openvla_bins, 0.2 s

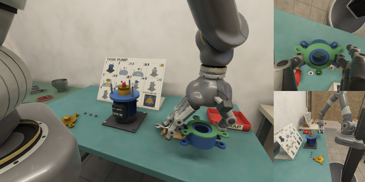R 195 125 410, 1 93 38, -99 -5 15, 75, tips 0 -51 176, 30 95 176, 0 47 178, -30 103 173. Camera 371, -2 -93 -36

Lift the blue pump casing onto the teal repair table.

136 159 132 127 125 126 100 128 128 128 128 128 128 128 128 128 128 128 128
